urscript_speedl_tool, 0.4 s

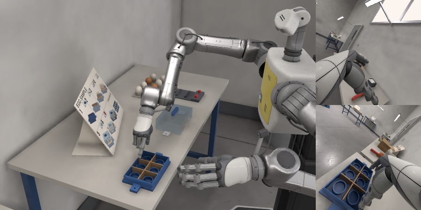R -50 841 1137, -3 100 -9, -31 -10 -95, 72, tips 9 -10 133, 17 112 134, 6 46 83, -11 43 71. L 100 563 695, -85 26 46, 52 27 81, 104, tips 9 10 133, 25 -112 135, 7 -113 135, -11 -113 131. Base. Camera 936, 0 48 88, 100 -1 0

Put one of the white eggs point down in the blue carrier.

speedl(in_tool([-0.011, -0.030, -0.053, 0.00, -0.02, 0.00]), a=5) # right
rq_move(110) # right
set_thumb([0.003, 0.026, 0.001]) # right
set_index([-0.002, -0.030, 0.001]) # right
set_middle([0.000, 0.002, -0.004]) # right
set_ring([0.000, 0.000, 0.000]) # right
speedl(in_tool([0.000, 0.000, 0.000, 0.00, 0.00, 0.00]), a=5) # left
rq_move(0) # left
set_thumb([0.000, 0.000, 0.000]) # left
set_index([0.000, 0.000, 0.000]) # left
set_middle([0.000, 0.000, 0.000]) # left
set_ring([0.000, 0.000, 0.000]) # left
set_base([0.000, 0.000, 0.000])
